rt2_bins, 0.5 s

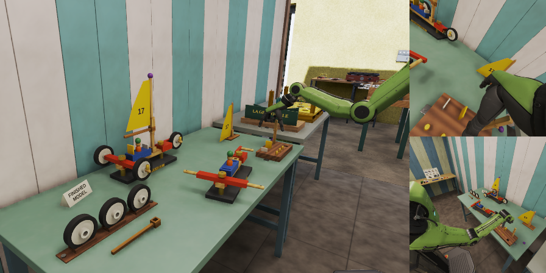R 655 -87 138, 0 1 -100, 99 17 0, 71, tips 15 -12 123, 16 106 123, 6 43 74, -10 40 66. Base. Camera 44 1102 493, 63 -71 -31, -74 -67 3

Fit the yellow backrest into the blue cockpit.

0 130 127 105 128 128 128 152 127 145 129 127 110 130 128 128 128 128 128 128 128 128 128
